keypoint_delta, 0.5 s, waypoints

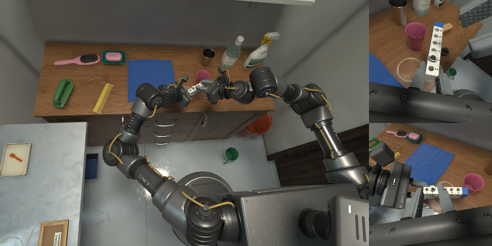R 189 737 440, -56 67 48, 65 0 76, 29. L 158 827 451, 61 64 47, 61 0 -79, 20. Camera 952, 14 93 33, 99 -15 0

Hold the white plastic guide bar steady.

R493515506499500500499500500 L499500499489498517513498486
